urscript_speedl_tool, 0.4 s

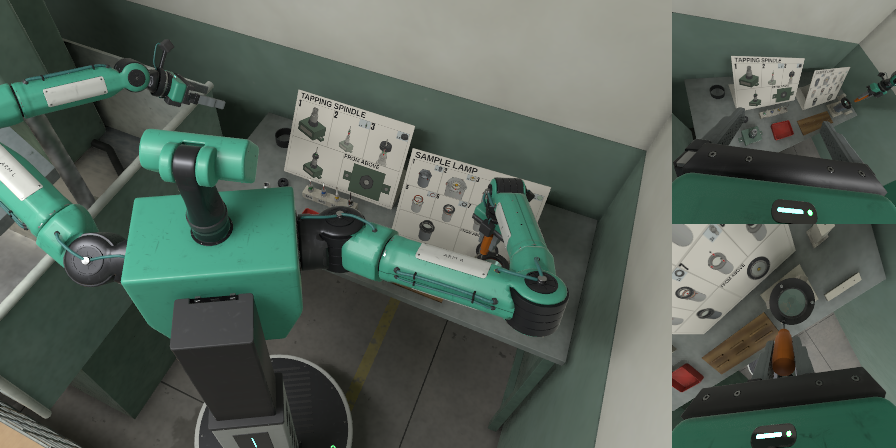R 402 1198 810, 1 100 0, 65 -1 -76, 25. L -334 937 1098, 76 58 31, 53 -27 -80, 110. Base. Camera 2283, -1 81 59, 100 1 0

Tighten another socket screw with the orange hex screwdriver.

speedl(in_tool([-0.004, 0.005, 0.002, 0.00, 0.01, 1.98]), a=5) # right
rq_move(255) # right
speedl(in_tool([0.000, 0.000, 0.000, 0.00, 0.00, 0.00]), a=5) # left
rq_move(0) # left
set_base([0.000, 0.000, 0.000])
